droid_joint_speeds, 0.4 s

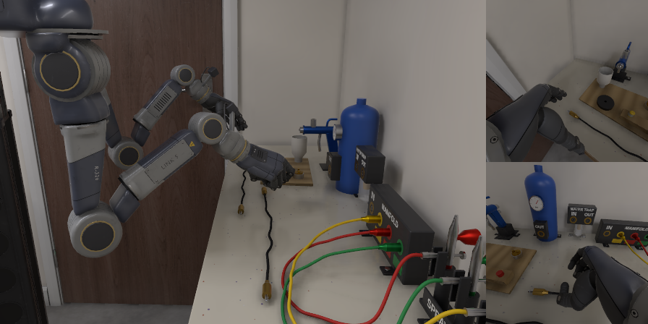R joints 23 5 -28 117 -5 -71 54, 503 -168 858, 38 42 -83, 79 -62 5, 17, tips 17 25 106, 17 70 108, 6 43 74, -10 40 66, -21 39 60. L joints 7 27 -1 108 8 -90 35, 550 200 918, 22 -42 -88, -88 -47 0, 96, tips 15 12 123, 21 -106 124, 4 -106 125, -13 -107 122, -28 -104 102. Torso joints 522. Base. Camera 79 -946 1179, 39 87 -29, 91 -41 0

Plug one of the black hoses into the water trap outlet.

[0.02, 0.01, 0.01, -0.12, 0.37, 0.01, -0.39, 0.83, 0.000, 0.000, 0.000, 0.000, 0.000, 0.000, 0.000, 0.000, 0.000, 0.000, 0.000, 0.000, 0.000, 0.000, 0.000, 0.00, 0.00, 0.00, 0.00, 0.00, 0.00, 0.00, 0.00, 0.000, 0.000, 0.000, 0.000, 0.000, 0.000, 0.000, 0.000, 0.000, 0.000, 0.000, 0.000, 0.000, 0.000, 0.000, 0.000, 0.000, 0.000, 0.000]
